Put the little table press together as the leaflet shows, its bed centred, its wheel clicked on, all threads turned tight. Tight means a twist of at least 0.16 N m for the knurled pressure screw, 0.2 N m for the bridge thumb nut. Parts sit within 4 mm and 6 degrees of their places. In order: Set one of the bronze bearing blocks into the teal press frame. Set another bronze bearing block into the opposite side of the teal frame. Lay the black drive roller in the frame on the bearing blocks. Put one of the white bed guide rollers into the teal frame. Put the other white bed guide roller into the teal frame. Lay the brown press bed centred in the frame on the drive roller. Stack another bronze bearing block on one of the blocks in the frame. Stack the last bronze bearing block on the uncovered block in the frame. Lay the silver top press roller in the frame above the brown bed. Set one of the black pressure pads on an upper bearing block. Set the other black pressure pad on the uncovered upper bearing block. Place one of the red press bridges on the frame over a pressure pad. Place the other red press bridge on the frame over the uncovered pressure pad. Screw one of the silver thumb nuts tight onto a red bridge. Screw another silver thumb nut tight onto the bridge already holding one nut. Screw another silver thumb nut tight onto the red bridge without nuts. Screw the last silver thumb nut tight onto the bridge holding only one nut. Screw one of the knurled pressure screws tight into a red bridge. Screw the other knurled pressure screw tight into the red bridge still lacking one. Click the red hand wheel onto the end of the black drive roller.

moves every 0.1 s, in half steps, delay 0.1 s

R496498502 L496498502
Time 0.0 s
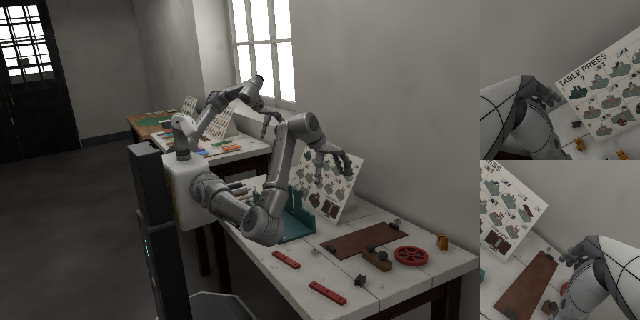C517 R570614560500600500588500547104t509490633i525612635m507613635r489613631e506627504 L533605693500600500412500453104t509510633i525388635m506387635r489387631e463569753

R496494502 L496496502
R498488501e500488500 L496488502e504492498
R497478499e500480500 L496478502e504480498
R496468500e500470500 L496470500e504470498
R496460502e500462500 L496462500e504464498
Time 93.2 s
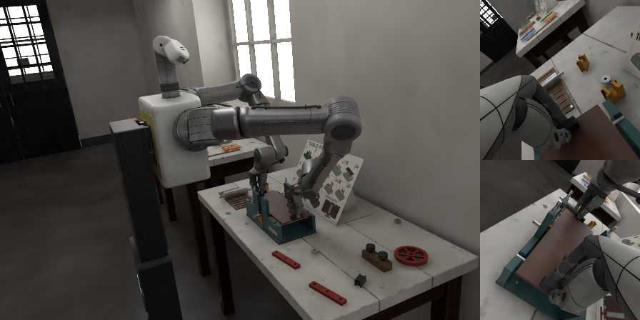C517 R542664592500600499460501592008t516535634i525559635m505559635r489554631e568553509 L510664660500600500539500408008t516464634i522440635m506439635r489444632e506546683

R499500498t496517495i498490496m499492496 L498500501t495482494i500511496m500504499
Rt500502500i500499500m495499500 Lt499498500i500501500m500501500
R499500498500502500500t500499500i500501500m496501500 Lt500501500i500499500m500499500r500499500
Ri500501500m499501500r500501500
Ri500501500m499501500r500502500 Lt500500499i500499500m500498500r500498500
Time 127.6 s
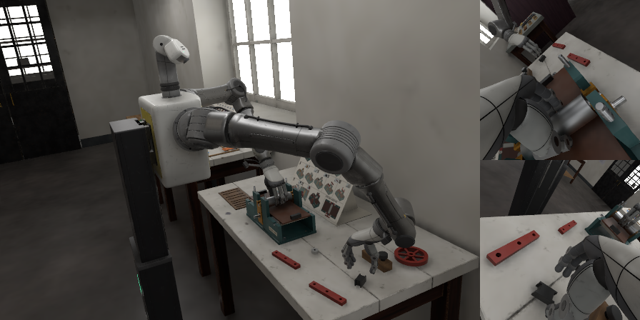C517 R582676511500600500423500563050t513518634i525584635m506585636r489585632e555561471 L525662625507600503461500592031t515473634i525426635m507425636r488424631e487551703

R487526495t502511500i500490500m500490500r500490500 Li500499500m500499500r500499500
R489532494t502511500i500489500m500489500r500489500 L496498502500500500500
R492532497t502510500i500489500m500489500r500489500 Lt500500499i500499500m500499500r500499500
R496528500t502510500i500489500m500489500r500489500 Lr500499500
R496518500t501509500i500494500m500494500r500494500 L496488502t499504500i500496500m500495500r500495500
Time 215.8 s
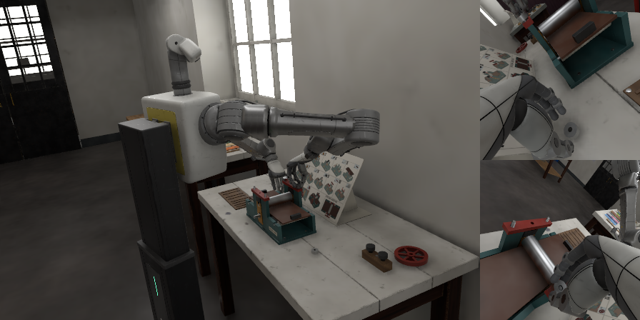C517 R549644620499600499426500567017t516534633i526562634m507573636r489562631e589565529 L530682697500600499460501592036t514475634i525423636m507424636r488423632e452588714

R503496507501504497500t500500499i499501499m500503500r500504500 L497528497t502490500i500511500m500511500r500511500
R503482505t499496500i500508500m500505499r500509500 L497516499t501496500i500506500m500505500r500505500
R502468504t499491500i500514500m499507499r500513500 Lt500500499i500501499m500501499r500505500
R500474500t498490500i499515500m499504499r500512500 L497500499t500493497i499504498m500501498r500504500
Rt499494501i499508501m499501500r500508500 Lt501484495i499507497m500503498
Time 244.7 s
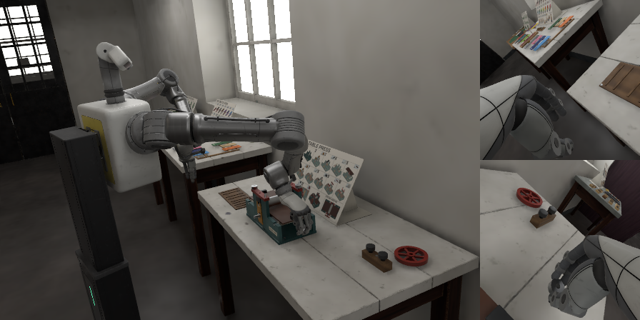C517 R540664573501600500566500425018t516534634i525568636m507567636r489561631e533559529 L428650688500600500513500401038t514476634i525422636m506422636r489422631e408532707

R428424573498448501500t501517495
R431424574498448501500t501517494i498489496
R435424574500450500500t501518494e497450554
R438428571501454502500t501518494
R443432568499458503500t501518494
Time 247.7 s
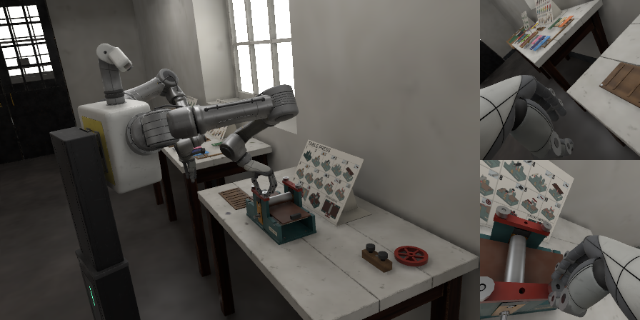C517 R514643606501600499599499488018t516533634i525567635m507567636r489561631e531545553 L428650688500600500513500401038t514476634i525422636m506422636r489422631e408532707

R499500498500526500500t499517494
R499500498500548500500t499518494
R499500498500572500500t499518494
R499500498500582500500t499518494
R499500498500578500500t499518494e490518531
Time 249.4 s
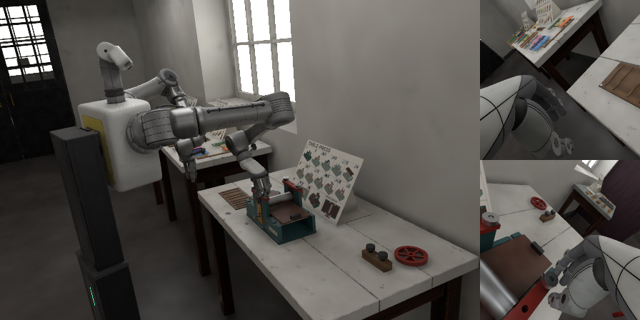C517 R509643603501600500562500422022t515531634i526571636m507568635r489563631e529549561 L428650688500600500513500401038t514476634i525422636m506422636r489422631e408532707

R540498501i500503500m500505500r500506500e504494489
R546500527r500509500e498498505
R547498540e495500518
R536500545t501509499
R510498550
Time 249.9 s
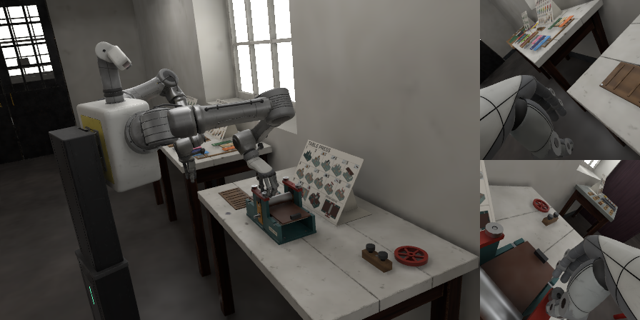C517 R519642607500600499562500422032t514525634i525573635m507574635r488573631e528548562 L428650688500600500513500401038t514476634i525422636m506422636r489422631e409532707

R479500532t500502500r500501500
R457496493i500501500
R444496464t500499500
R440498455r500494499
R458500453
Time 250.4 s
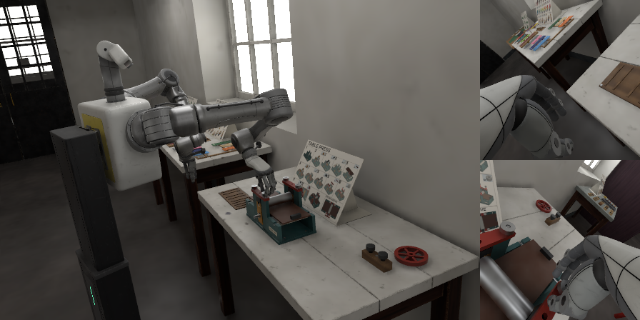C517 R512642608501600500562500422032t515528634i526575636m507579636r489575631e528549564 L428650688500600500513500401038t514476634i525422636m506422636r489422631e409532707

R491500451i498495499m499496499r500499500
R522500468i499496499m500499500r500501500
R540500501r500501500
R546498527
R546498538i500500501
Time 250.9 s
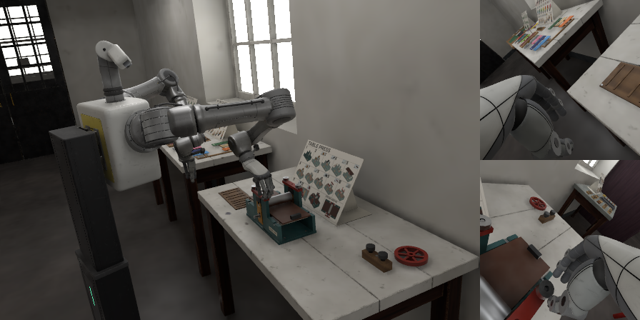C517 R514643602500600500562500422035t514522635i525573635m507573635r489574631e529548559 L428650688500600500513500401038t514476634i525422636m506422636r489422631e409532707

R535498543t501509499
R510498550t501507499
R480498533t500502500
R457498493t500499500
R444498464
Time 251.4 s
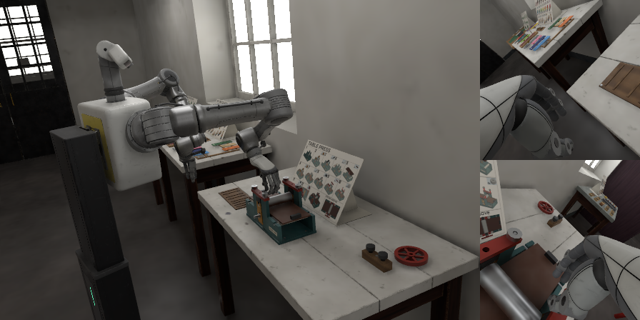C517 R518643613500600499562499422028t515529634i525573636m507573635r489579632e527549565 L428650688500600500513500401038t514476634i525422636m506422636r489422631e409532707

R440498455r499494499
R458500451
R490500450i499495499m499496499r500499500
R523498469i499496499m499499500
R540500501i500500499
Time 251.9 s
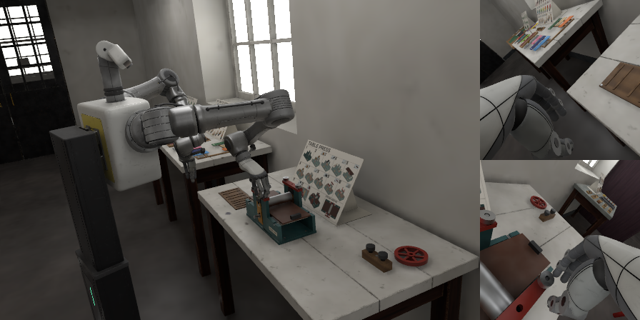C517 R510643601501600500562500422030t515528634i525574636m507573635r489574631e529549559 L428650688500600500513500401038t514476634i525422636m506422636r489422631e409532707

R546500527m500501500
R546498538i500501500
R535498543t501509500
R508498551t501507500
R480498533t500502500
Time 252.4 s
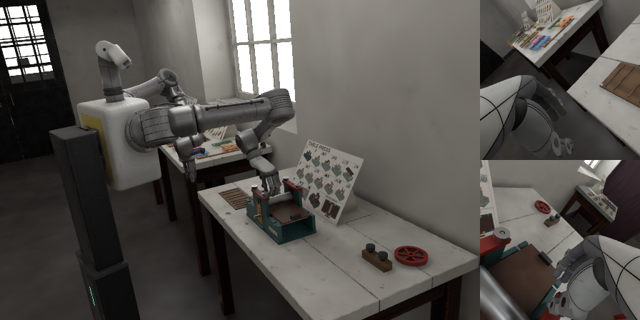C517 R521643610500600499562500422030t515527634i525574635m506574635r489574631e528549564 L428650688500600500513500401038t514476634i525422636m506422636r489422631e409532707

R457498493
R444498464t500499500
R440500455
R458500451m499494498
R491500451i499495499m500496499
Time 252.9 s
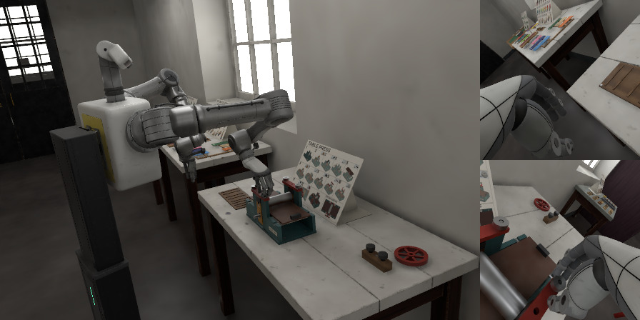C517 R510643606501600500562500422033t515528634i526579636m506575636r489574631e528550563 L428650688500600500513500401038t514476634i525422636m506422636r489422631e409532707

R522498468i499496499m500499500
R540498501i500499500
R546500527
R546498538
R535498543t502509499
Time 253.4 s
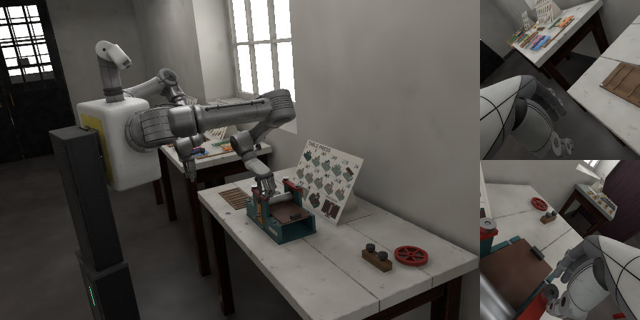C517 R517643605500600500562500422037t514521635i525573635m506573635r489574631e529549560 L428650688500600500513500401038t514476634i525422636m506422636r489422631e409532707

R510498550t501507499
R480498533t500502500
R455498494t500499500e493502519
R444498464
R441498454
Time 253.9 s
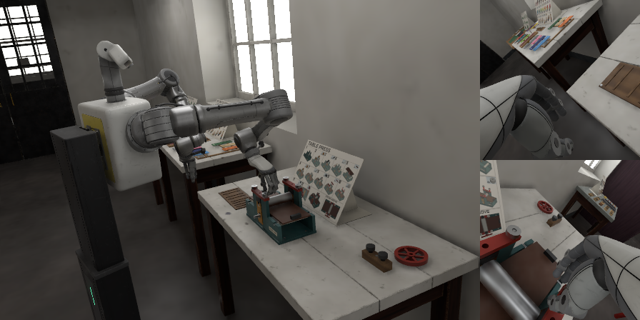C517 R515643611501600500562499422031t515528634i525573635m507577636r489578632e527549565 L428650688500600500513500401038t514476634i525422636m506422636r489422631e408532707

R458500451
R490500450m500496499
R522500468i499496499m500499500
R541500503i500499500
R546500527m500501500
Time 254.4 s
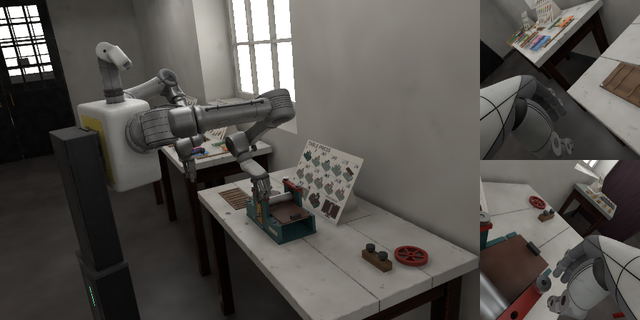C517 R512643601500600500562500422029t515527634i525573635m506573635r489574631e529548559 L428650688500600500513500401038t514476634i525422636m506422636r489422631e408532707

R546498538
R534498544t502509499
R510498550t501508499
R480498533t500502500
R458498495
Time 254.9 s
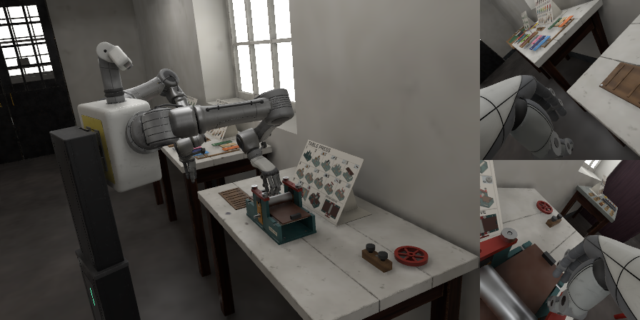C517 R519643613500600499562499422028t515529634i525573636m506574635r489576632e527549566 L428650688500600500513500401038t514476634i525422636m506422636r489422631e408532707

R444498464t500499500
R439498453r499494499
R458498451m499494499
R491500451m500496499
R522500468i499496499m500499500
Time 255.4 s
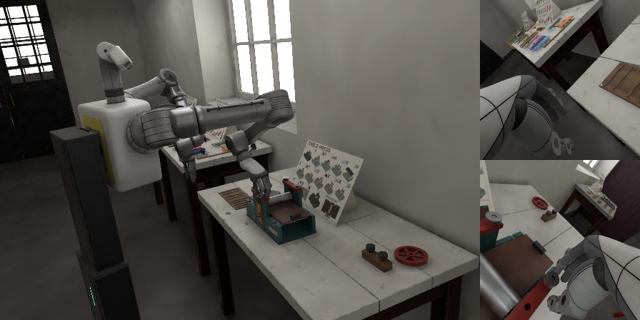C517 R509643603501600500562500422030t515528634i525575636m506574635r488574631e529549561 L428650688500600500513500401038t514476634i525422636m506422636r489422631e408532707

R540500501i500499500r500501500
R532500522
R506498528i500501500
R494498520t501507499
Rt501505499
